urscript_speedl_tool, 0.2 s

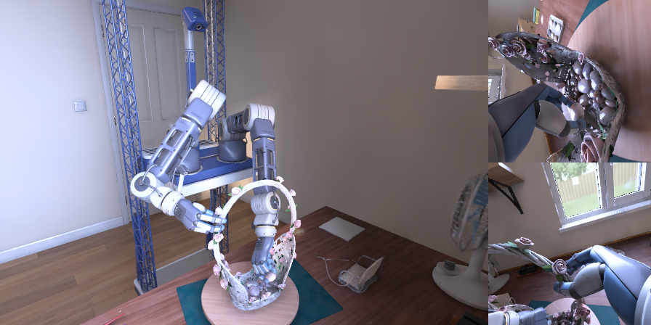R -62 353 623, 88 42 22, 24 -1 -97, 18, tips 12 20 105, 20 47 105, 5 54 105, -9 35 51. L 78 576 691, 44 88 -17, 62 -16 77, 17, tips 13 -19 104, 13 -58 105, 5 -38 54, -8 -35 49. Camera 678, 0 30 95, 100 0 0

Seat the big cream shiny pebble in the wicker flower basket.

speedl(in_tool([0.000, 0.000, 0.000, 0.00, 0.00, 0.00]), a=5) # right
rq_move(244) # right
set_thumb([0.000, 0.000, 0.000]) # right
set_index([0.000, 0.000, 0.000]) # right
set_middle([0.000, 0.000, 0.000]) # right
set_ring([0.000, 0.000, 0.000]) # right
speedl(in_tool([-0.017, -0.003, 0.023, 0.00, 0.00, 0.00]), a=5) # left
rq_move(252) # left
set_thumb([0.000, 0.000, 0.000]) # left
set_index([0.000, 0.000, 0.000]) # left
set_middle([0.000, 0.000, 0.000]) # left
set_ring([0.000, 0.000, 0.000]) # left
